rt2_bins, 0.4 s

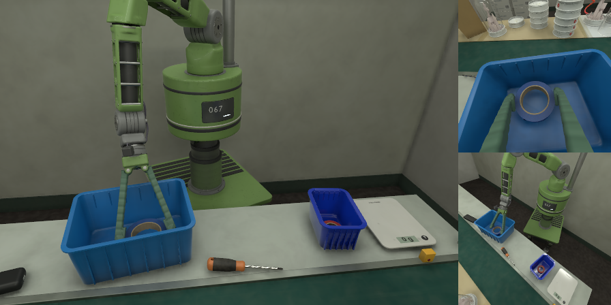R 581 -407 819, 59 -10 -80, -16 -99 0, 111. Camera 1222 -482 1407, -78 40 -48, 46 89 1

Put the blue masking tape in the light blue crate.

0 128 131 101 129 128 127 75
